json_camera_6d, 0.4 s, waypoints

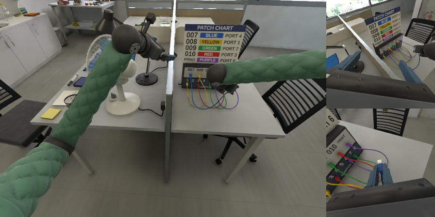R 348 -96 782, 60 21 77, 58 56 -60, 13. L 0 -251 629, 53 -21 82, 65 72 -24, 110. Base. Camera 627, 0 -72 -69
{"right": {"position": [0.348, -0.096, 0.782], "rotation": [0.553, -0.804, -0.217, 0.576, 0.558, -0.597], "gripper": 0.013}, "left": {"position": [0.000, -0.251, 0.629], "rotation": [0.540, -0.662, -0.519, 0.652, 0.719, -0.239], "gripper": 0.110}, "base": [0.000, 0.000, 0.000]}

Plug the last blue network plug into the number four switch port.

{"right": {"position": [0.306, -0.143, 0.812], "rotation": [0.330, -0.941, -0.072, 0.874, 0.334, -0.354], "gripper": 0.000}, "left": {"position": [0.000, -0.251, 0.629], "rotation": [0.540, -0.662, -0.519, 0.653, 0.719, -0.238], "gripper": 0.110}, "base": [0.000, 0.000, 0.000]}
